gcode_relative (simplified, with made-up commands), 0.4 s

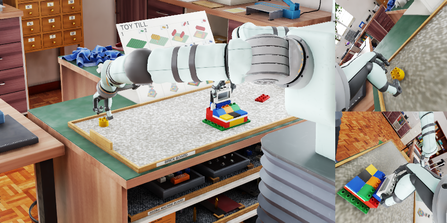R 486 -24 100, 3 0 -100, -3 100 0, 38, tips 13 7 98, 13 77 100, 6 37 53. L 668 323 34, 0 0 -100, -100 -3 0, 29, tips 13 -11 91, 13 -68 91, 6 -36 62. Camera -785 1135 723, 75 -55 -37, -59 -81 1

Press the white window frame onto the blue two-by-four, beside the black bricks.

T1 G91 G1 X-0.6 Y-0.3 Z-10.4 A0.0 B0.0 C0.0 S22.7
T1 M100 (thumb) 1.0 5.9 -2.0
T1 M100 (index) 1.0 -5.3 -2.1
T2 G91 G1 X-0.4 Y-0.3 Z0.3
